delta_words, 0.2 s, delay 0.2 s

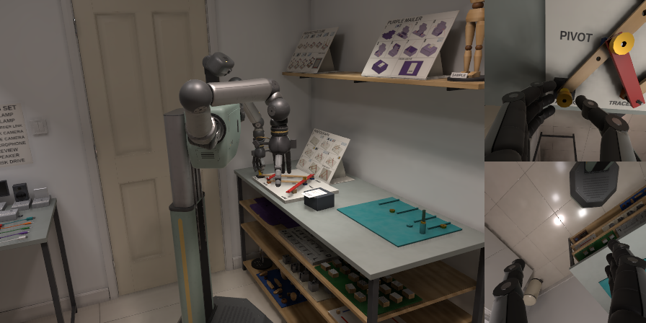R 113 426 1313, 0 100 -1, 21 1 98, 126, tips 0 -75 145, 23 74 147, 0 74 147, -23 74 147. L 75 729 2388, 0 100 -1, 36 -1 -93, 32, tips 0 25 145, 23 -23 147, 0 -24 146, -23 -23 147. Base. Camera 800, -1 27 96, 100 5 0

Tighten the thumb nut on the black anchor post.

L away 1 ccw 23 open 1t500501500i500499500m500500500r500499500 B500500500
